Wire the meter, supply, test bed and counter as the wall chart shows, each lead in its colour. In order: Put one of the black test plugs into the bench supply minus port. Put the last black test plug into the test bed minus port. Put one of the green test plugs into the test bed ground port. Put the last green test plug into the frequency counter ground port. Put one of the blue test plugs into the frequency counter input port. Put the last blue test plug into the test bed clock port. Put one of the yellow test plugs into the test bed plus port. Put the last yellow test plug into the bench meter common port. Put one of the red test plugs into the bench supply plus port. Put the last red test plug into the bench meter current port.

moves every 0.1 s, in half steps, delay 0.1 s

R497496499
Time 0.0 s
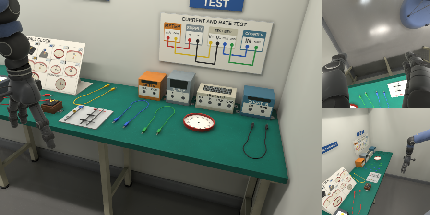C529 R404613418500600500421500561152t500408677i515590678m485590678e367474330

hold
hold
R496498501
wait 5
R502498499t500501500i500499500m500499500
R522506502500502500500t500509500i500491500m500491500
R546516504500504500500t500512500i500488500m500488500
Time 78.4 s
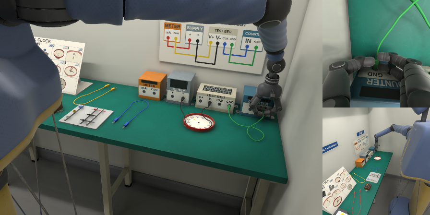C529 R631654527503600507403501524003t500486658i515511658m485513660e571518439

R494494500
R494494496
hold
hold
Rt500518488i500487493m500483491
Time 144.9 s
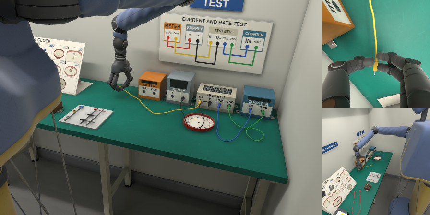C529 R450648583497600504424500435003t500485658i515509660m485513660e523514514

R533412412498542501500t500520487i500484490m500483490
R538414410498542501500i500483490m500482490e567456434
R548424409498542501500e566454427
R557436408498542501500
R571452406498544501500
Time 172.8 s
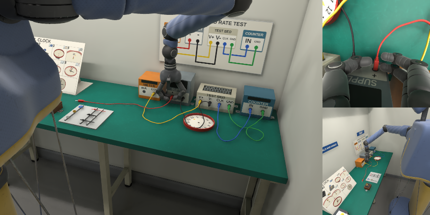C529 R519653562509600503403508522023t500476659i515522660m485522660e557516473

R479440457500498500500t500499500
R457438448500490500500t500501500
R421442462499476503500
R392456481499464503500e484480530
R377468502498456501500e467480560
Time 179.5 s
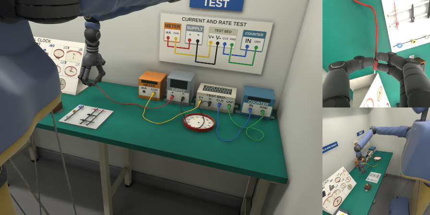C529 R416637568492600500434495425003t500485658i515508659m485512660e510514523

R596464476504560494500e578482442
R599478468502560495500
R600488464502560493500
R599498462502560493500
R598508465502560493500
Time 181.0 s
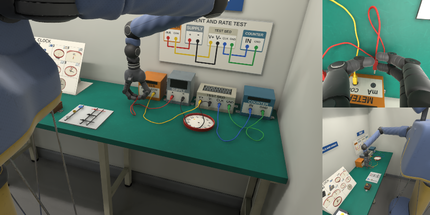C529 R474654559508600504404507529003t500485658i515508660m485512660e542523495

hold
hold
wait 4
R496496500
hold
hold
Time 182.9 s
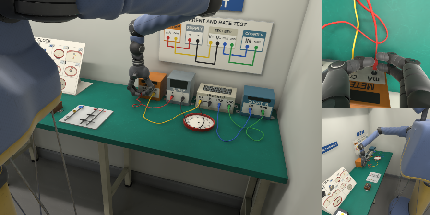C529 R478653572508600502404507527003t500484659i515508660m485512660e538522499

hold
hold
R498498501
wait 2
R499498509
R503498518t500521486i500483490m500481490
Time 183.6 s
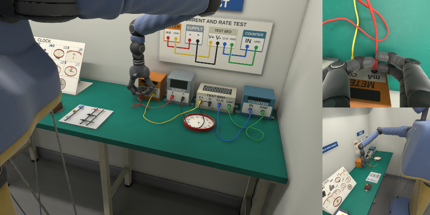C529 R479653573508600503404507527003t500484659i515508660m485512660e538522499

R506496526
R508496531
R508498531
R506500532
R508500531
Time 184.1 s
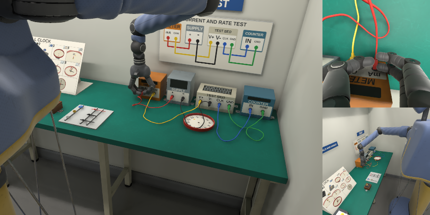C529 R479653576508600503404507527003t500484659i515509660m485511660e536522501

R506500526
R503500514
R499500503
R498500501
hold
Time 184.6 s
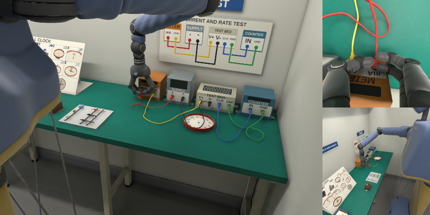C529 R479653576508600503404507527003t500484659i515508660m485511660e537522500

hold
R495500498
R493500494
R495500493
hold
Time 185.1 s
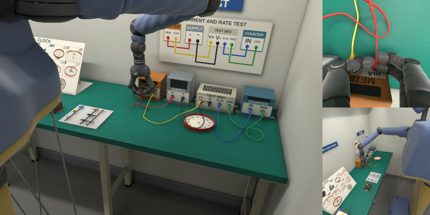C529 R479653576508600503404507527003t500484659i515508660m485511660e537522500

hold
R497496497
hold
R497496497502500499500
hold
R497496499500500500500
hold
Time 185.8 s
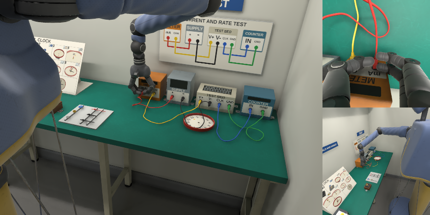C529 R479653576508600504404507528003t500484659i515508660m485511661e538522500

hold
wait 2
R496500495t500515490i500490493m500489492
R493500494t500503497i500503498m500500497
Rt500495500i500511500m500508499
Rt500494500i500512500m500509499
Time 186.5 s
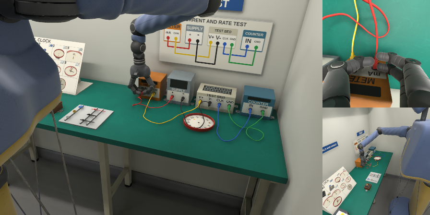C529 R479653575508600503404507528007t500483658i515511659m485514659e538522500

Rt500494500i500511501m500509500
Ri500504501m500504501
Rt500499500m500501501
Rt500501500
R499498498m500499500
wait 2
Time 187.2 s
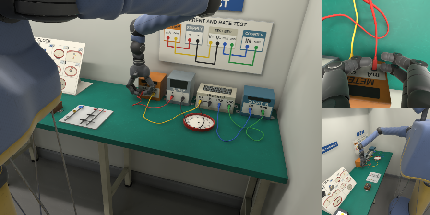C529 R479653575508600503404507527019t500478658i515520660m485521660e538523500

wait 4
R497492497t500497500i500503500m500503500
R496474491
R493452481t500497500
R482438460
R464430441t500496500i500504500m500504500
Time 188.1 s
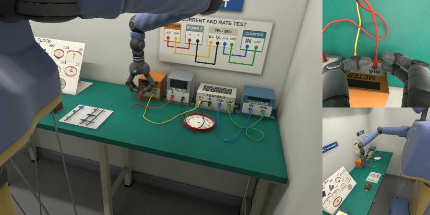C529 R477646571508600504404506528025t500475659i515523661m485523660e540519497

R438426434t500493500i500508500m500507500e505466496
R415426440t500493500e487454518
R405432453
R406440461e448410550
R417448468e451408545
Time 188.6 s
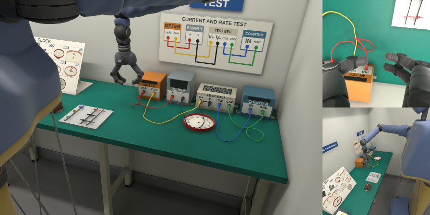C529 R458629557508600504404506527040t500468658i515531661m485530660e536505502

R432452475e455420534
R448466475e466442524
R462472485e473462519
R477486492e488488509
hold
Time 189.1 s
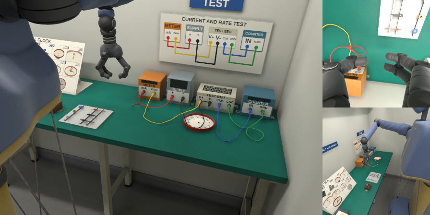C529 R446621552508600504404507527040t500468658i515531661m485530660e528491508

hold
hold
hold
hold
hold
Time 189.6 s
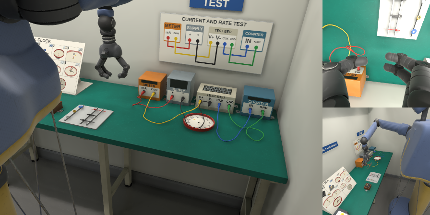C529 R446621552508600503404507527040t500468658i515531661m485530660e527491508

hold
hold
hold
hold
hold
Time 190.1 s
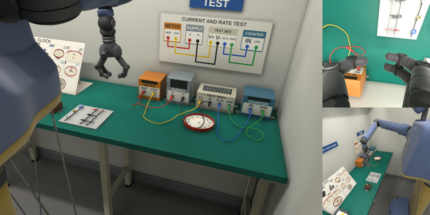C529 R446621552508600503404507527040t500468658i515531661m485530660e527491508

done
